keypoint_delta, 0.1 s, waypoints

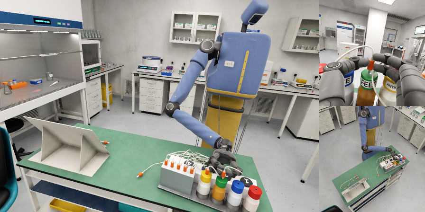R 316 537 577, -37 -9 -92, -92 -9 38, 7, tips 0 -17 159, 15 11 160, -15 14 161. Base. Camera 718, 2 38 92, 100 -6 0

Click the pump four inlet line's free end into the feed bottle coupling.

R500503501494502502507503496t500504498i500496498m500496498 B500500500
